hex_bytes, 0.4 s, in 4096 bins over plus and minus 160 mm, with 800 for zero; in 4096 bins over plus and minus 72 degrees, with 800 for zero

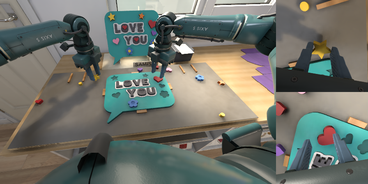R 96 331 425, -1 100 -1, 65 0 -76, 43. L -202 331 406, 0 100 0, 36 0 93, 34. Base. Head -16 48. Camera 390, 0 74 67, 100 0 0

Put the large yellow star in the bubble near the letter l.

A9C5AA7DE7FB814562C015679F67EF7FF7FDAC1BE9800800800800800
